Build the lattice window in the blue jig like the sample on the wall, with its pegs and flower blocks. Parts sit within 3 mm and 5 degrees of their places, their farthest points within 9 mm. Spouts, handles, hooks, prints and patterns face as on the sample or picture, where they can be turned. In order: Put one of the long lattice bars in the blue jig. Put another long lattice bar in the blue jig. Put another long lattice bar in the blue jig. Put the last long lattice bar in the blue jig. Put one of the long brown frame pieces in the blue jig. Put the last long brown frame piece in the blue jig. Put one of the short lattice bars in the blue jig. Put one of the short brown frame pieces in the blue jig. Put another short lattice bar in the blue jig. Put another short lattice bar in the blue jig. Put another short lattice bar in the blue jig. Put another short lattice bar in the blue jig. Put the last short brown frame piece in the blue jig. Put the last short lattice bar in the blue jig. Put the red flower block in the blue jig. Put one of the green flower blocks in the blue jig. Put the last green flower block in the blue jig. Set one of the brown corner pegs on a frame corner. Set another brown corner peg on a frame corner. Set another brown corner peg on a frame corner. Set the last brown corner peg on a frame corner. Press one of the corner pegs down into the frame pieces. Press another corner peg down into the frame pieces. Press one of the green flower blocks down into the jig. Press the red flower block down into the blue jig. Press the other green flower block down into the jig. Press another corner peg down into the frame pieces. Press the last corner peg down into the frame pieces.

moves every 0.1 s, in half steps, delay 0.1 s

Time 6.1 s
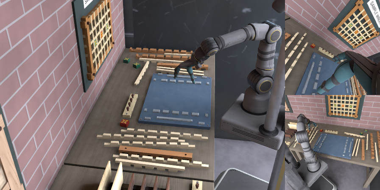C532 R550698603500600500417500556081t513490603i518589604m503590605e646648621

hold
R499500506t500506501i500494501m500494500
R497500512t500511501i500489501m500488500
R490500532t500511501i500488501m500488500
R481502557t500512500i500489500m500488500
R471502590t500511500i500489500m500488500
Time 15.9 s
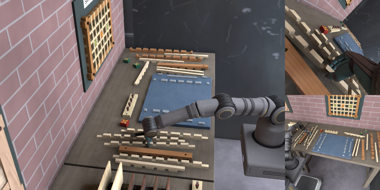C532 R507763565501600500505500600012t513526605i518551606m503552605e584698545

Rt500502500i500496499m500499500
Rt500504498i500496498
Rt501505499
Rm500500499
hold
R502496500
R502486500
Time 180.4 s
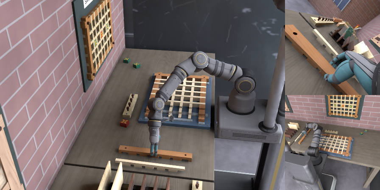C532 R514760549500600500483500401028t513520604i518561605m503561605e568686627

R505416512
R510420525t500502500i500499500m500499500
R518442544t500499501i500499500m500498500
R516468541t500502501i500496500m500495500
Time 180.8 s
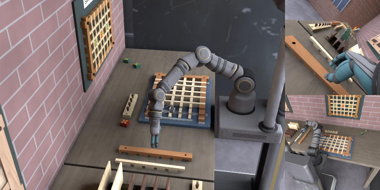C532 R515748552500600500483500402024t513523604i518559605m503559605e572679630

Rt500503500i500496500m500495500
Rt500505500i500496500m500495500
R503500505t500505500i500496500m500495500
Ri500496500m500495500
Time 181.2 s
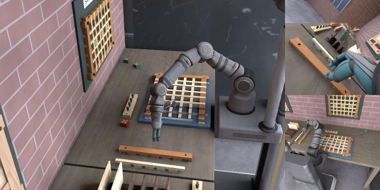C532 R517746556500600500483500402015t513526605i518554605m503553605e574677633

Rt500504500i500496500m500495500
Rt500505500i500495500m500495500
Ri500495500m500495500
Rt500505500i500495500m500495500
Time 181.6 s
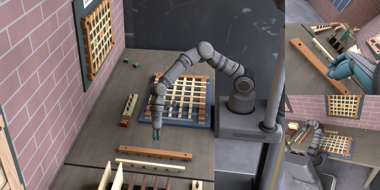C532 R517746556500600500483500402006t513530605i518550605m503548605e574677633

Rt500505500i500495500m500495500
R500502500t500493500i500506500m500508500
R499506498t500486500i500512500m500515500
R496516491t500481500i500518500m500519500
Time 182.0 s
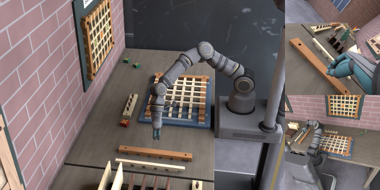C532 R517746556500600500483500402004t513531605i518548605m503547605e574677633

R492530482m500514500
R488544472500502500500
R486550467
R487544470
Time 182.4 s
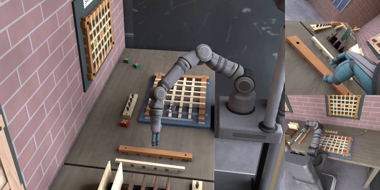C532 R516751553500600500482500402036t513516605i518564605m503564605e572680631

R491532479
R495520488
hold
hold
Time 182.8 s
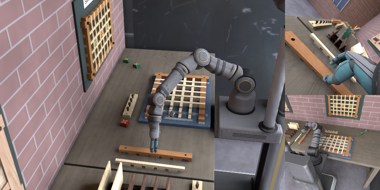C532 R514756549500600500482500402037t513515605i518564605m503565605e569684627

hold
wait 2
R500512500
R500522500498500500500
R500534500
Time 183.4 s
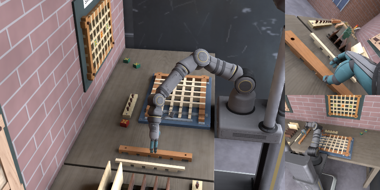C532 R514757549500600500482500402037t513515605i518564605m503565605e569684627

R500536500t500504500i500497500m500497500
R502532500t500507500i500495500m500495500
R500522500i500494500m500495500
Rt500503500i500494500m500495500
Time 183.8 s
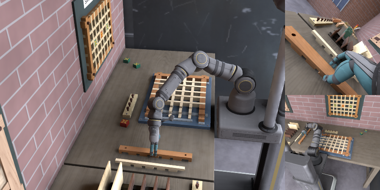C532 R514762549500600500482500402030t513518605i518561606m503561605e568687627

R500506502i500499500m500499500
Rt500506498i500497499m500499499
Ri500498499
Ri500496499m500498499
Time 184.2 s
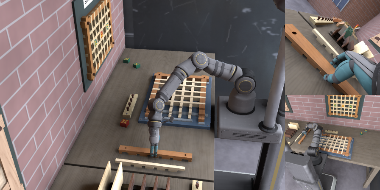C532 R514763549500600500482500402028t513519605i518560605m503560605e568687627

Rt500506499
R500500500
R500492500
R500478500
R502450500
R501426504
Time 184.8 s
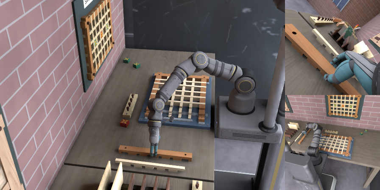C532 R514762549500600500482500402028t513519604i518560605m503560605e568687627

R505414512
R511418523
R519442546
R530466569
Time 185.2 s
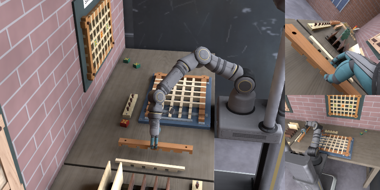C532 R515749551500600500482500402028t513519604i518560605m503560605e572679630

R539486597
R549494616
R556498630
R558500636
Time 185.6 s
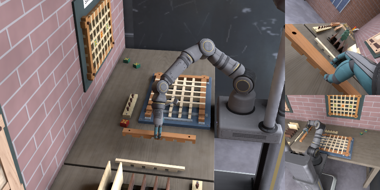C532 R521746566500600499482499402028t513519604i518560605m503560605e580673643

R560500639
R561502641
R561502641500498498500
R559502641e590494576
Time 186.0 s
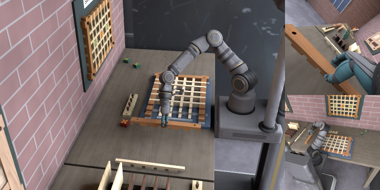C532 R530746588500600499482499402028t513519604i518560605m503560605e593669657

R557500632e589500566
R553502623e581502556
R545512600e565506543
R534522579
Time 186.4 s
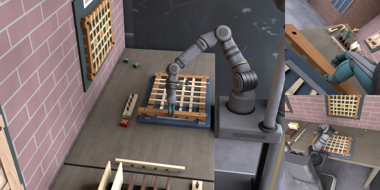C532 R537746606500600499482499402028t513519604i518560605m503560605e603668665

R522526551
R513522532t501506500
hold
hold
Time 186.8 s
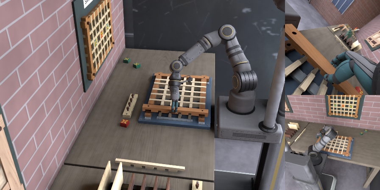C532 R542750617500600499483499402028t513519605i518560605m503560605e609670670

R500504502502498500500
hold
hold
R500500500500500500500
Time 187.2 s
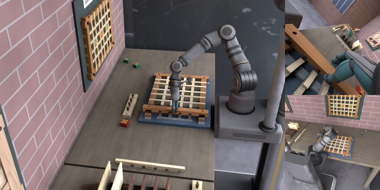C532 R542751617500600500483500401028t513519605i518560605m503560605e609670670

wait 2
R502502500
R502506500
hold
R500508500
